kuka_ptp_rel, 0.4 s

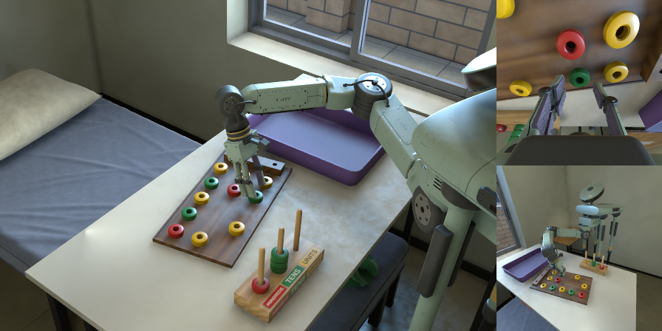R joints 17 102 -92 87 -63 102 -133, 655 222 57, -31 -14 -94, 40 -92 0, 49. Torso joints 578. Base. Camera -376 884 1065, 67 -42 -61, -51 -86 2

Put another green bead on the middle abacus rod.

PTP_REL {A1 -0.10, A2 -1.53, A3 -1.21, A4 0.49, A5 -1.48, A6 -1.43, A7 0.05}
